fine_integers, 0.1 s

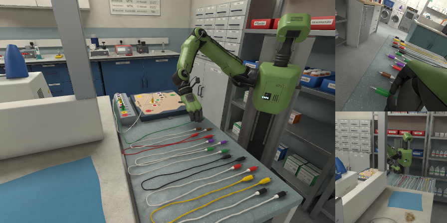R 472 -259 16, -13 16 -98, 68 73 3, 0, tips 18 37 106, 19 53 108, 7 44 68, -10 40 59. Base. Camera 1124 -3 411, -75 -49 -45, -55 84 1
47212,-25935,1583,-10741,-27547,-1471,0,1765,3651,10573,1936,5272,10757,651,4350,6773,-992,4024,5949,0,0,0

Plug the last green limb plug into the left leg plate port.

47205,-26727,4656,-9149,-28808,-1820,0,1865,4351,10274,2036,4572,10357,651,4350,6473,-993,4122,5742,-1,0,0
